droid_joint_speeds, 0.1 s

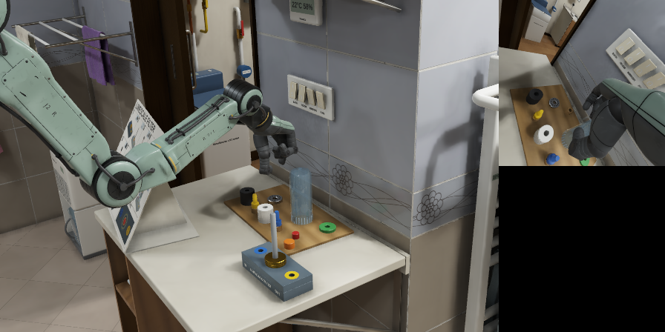R joints -7 22 90 12 -73 -26, 709 131 154, 10 -6 -99, 85 53 5, 30, tips 22 24 129, 21 92 139, 8 53 89, -13 49 80. Torso joints 788. Base. Camera 6 -1056 753, 43 81 -39, 87 -49 -7

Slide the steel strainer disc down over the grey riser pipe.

[-0.18, 0.40, -0.87, 0.21, 0.35, -0.47, 0.74, 0.002, 0.000, 0.015, 0.015, -0.044, -0.048, 0.000, 0.000, 0.000, 0.000, 0.000, 0.000, 0.000, 0.000, 0.000, 0.00]
